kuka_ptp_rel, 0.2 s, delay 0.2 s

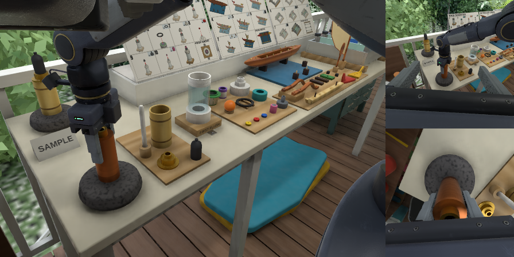R joints -32 75 -38 56 20 61 164, 609 -31 115, 0 0 -100, 40 -92 0, 47. L joints 21 -24 -4 136 68 56 62, 352 181 444, 69 -67 -27, -71 -71 -4, 110. Torso joints 579. Camera 198 246 456, 47 -71 -53, -83 -56 2

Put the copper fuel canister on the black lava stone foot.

R: PTP_REL {A1 -0.07, A2 -0.12, A3 0.02, A4 0.20, A5 -0.04, A6 -0.08, A7 0.00}
R: GRIP(60.2)
L: PTP_REL {A1 0.01, A2 -0.05, A3 -0.01, A4 0.03, A5 -0.02, A6 0.02, A7 0.01}
